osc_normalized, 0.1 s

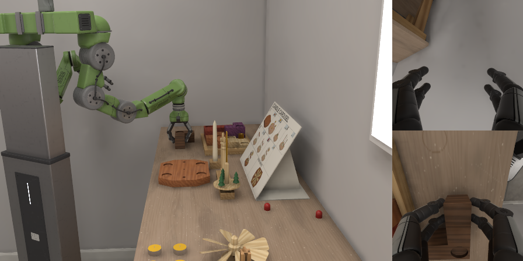R 448 -359 44, 0 0 -100, -48 88 0, 45, tips 18 -31 146, 18 31 146, -18 31 146, -18 -30 147. L 515 166 273, 76 -6 -65, 8 100 0, 112, tips 18 64 147, 18 -64 147, -18 -64 147, -18 64 146. Base. Camera -1238 -1343 638, 85 45 -27, 46 -89 -2

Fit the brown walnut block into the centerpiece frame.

[0.000, 0.000, 0.000, 0.000, 0.000, 0.000, 0.56, 0.000, 0.009, -0.003, 0.000, 0.000, 0.000, 0.000, 0.000, 0.000, 0.000, 0.006, 0.001, 0.000, 0.000, 0.000, 0.000, 0.000, 0.000, -0.78, 0.000, 0.000, 0.000, 0.000, 0.000, 0.000, 0.000, 0.000, 0.000, 0.000, 0.000, 0.000, 0.000, 0.000, 0.000]
